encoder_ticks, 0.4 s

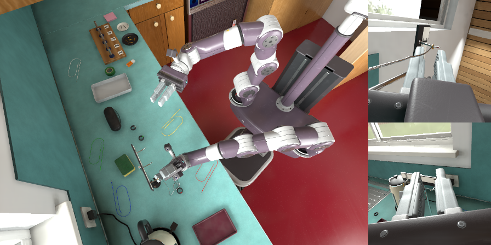R joints 37 -15 18 106 -78 -53 -112, 495 -293 446, 96 26 -3, 26 -97 0, 20. L joints -36 79 6 35 23 -92 73, 648 -134 290, 57 7 82, -81 24 54, 17. Torso joints 686. Base. Camera 668 38 1032, -27 -32 -91, -72 70 -3
2464,1883,2249,3252,1164,1441,769,20,1636,2942,2114,2448,2311,998,2876,17,686,0,0,2048

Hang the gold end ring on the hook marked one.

2463,1882,2249,3252,1164,1441,769,20,1589,2849,2186,2541,2335,916,2870,17,686,0,0,2048
